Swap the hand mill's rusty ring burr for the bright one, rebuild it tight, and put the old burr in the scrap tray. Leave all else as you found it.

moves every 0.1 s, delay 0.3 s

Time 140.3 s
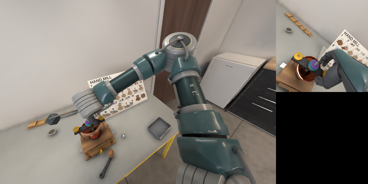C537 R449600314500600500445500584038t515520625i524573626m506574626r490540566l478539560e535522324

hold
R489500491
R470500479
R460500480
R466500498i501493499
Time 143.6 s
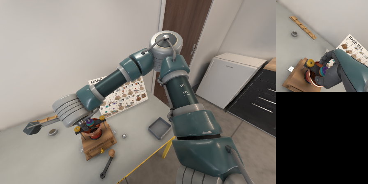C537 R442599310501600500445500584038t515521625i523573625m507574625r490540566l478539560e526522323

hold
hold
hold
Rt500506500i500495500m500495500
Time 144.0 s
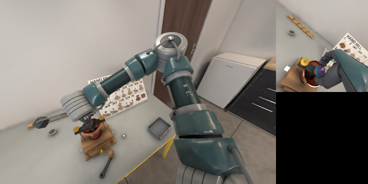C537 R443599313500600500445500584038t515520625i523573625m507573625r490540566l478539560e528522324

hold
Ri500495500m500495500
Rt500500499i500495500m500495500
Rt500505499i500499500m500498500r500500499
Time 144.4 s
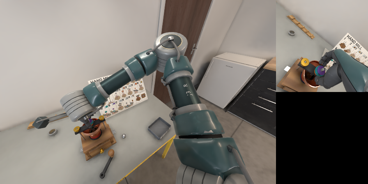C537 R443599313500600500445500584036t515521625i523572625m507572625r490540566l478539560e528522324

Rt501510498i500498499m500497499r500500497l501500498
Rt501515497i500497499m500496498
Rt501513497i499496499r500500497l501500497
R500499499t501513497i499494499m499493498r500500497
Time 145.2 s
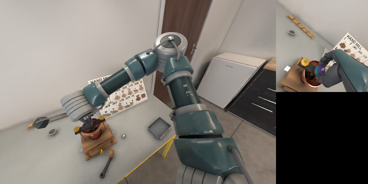C537 R443599313500600500445500584027t515526624i523568625m506568625r490540562l479539557e528522324

R499499499500537500500t500515496r500501497l500501498
R500499498500525500500i499492498l500501498
R500500498501504500500t500517496l500501498
R501500499501479500500r500501499l500501498
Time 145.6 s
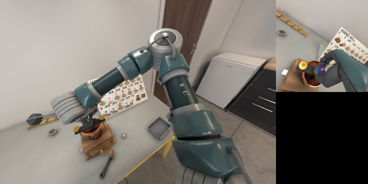C537 R443599313500600499469501595026t516526624i523567625m506567625r490540559l479540554e522520322

R501499499500457499500m500492497e540506511
R500499499500445499500
R500498499500442500500r499502499
R500493499500452500500e545512507
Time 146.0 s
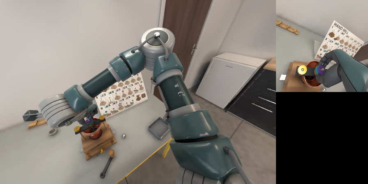C537 R443599313500600500478500598026t515527624i523567625m506568625r490541557l478541552e519520321

R499481499501473501500
R502472500
R510468501500501501500
R523471505500506500500
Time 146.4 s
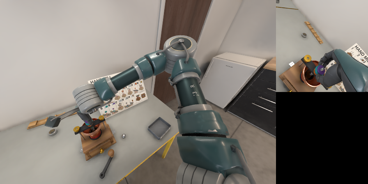C537 R443598312501600499419501558026t515527624i523567625m506567625r490542556l478542551e538525325

R538476509500510500500
R546488510500512500500e546503491
R546508510500512500500e543512494
R540528509500510499500e535520498
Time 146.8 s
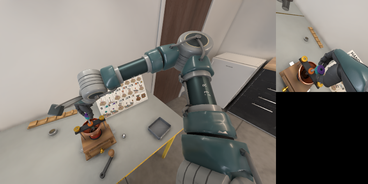C537 R448586314500600500416500555025t515527624i524567625m506567625r490543556l478542551e547521323

R532542508500508499500e526526502
R528548507500507499500e521528503
R527550506500507500500e520531503
R527550505500507500500e522537503
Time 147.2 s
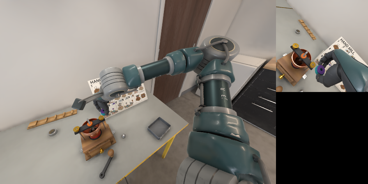C537 R465588318500600500426500567025t515527624i524567625m506567625r490543556l478542551e564525320

R527550505500507500500e522541501
R527550506500507499500e523545498
R527550506500507500500e523540494
R526548506501507500500e522536492
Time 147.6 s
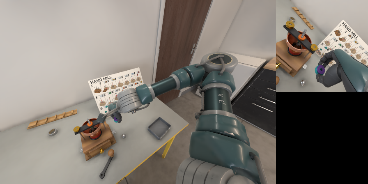C537 R477608321500600500433500574025t515527624i524567625m506567625r490543556l478542551e572538321

R525544505501506500500e519529490
R521538504500505500500e514523491
R514530502500504500500
R507521501e504513496
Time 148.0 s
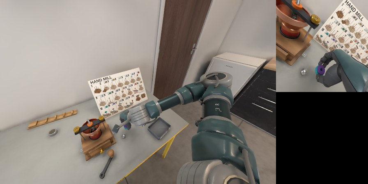C537 R487629324500600499441500580025t515527624i524567625m506567625r490543556l478542551e580555320

R502517500e500511499
R501513500
hold
hold
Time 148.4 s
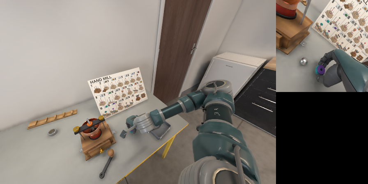C537 R494641325500600500445500584025t515527624i524567625m506567625r490543556l478542551e584561318

hold
Rt501509498i499495499m500496499
Rt500501500i500499500m500499500
R500500498t500499500i500501500m500501500
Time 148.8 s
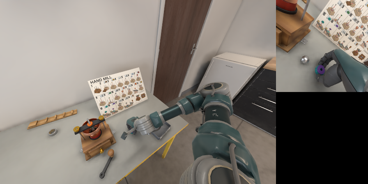C537 R494644326500600500445500584026t514526624i523568625m506568625r490543556l478542551e583563318

Rt500499500i500502500m500502500
Rt500498500i500502500m500502500
Rt500497500i500503500m500503500
Rt500490500i500507500m500508500r500498502l500499501
R500500499t501488500i500507500r500498506l501498505
Rt501488500r500500505l500499504
Rt501492500r500500503l500499503
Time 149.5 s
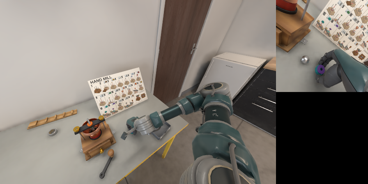C537 R494644326500600500445500584030t514525624i524571625m506570625r490543556l478542551e583563318

Rm501500500r500500502l500500502
Rt500501500r500500502
Rr500499505l501499504
Rt500510499i500496499m500497499r500499503l501499502
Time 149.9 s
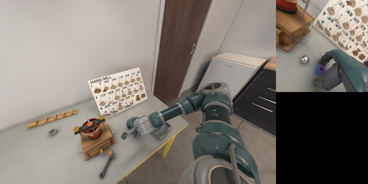C537 R494645326500600500445500584050t515512624i524577625m506578625r490541561l478540555e583563318

R500492499t500516498i499493499m500494499r500500499l501500499
R499479499t501519497i499492499m499492498r500500497
R499463499t500496501i500504501m500503501r500500501l500500502
R499451498r500500502l500500502
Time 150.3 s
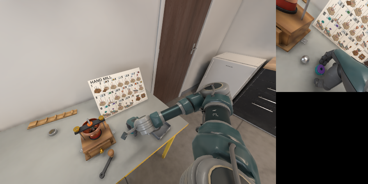C537 R494645326500600499445501584043t515517624i524575625m507576625r490540565l479539559e583563318

R500444498r500500502
R500442498r500500501l500500501
R499442498500501500500
R497442498
